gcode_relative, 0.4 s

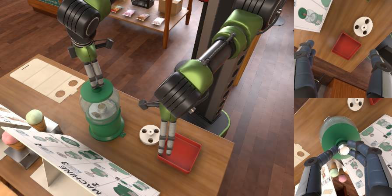R 671 -35 1041, 3 17 -98, 24 95 18, 18, tips 0 -18 144, 12 18 146, -12 17 146. L 595 221 965, 6 0 -100, -73 -68 -4, 126, tips 0 75 145, 12 -74 147, -12 -74 147. Base. Camera 872 438 1502, -45 -49 -75, -74 67 0

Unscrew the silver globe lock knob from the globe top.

T1 G91 G1 X1.8 Y1.2 Z0.4 A-0.1 B0.0 C49.0 S2.9
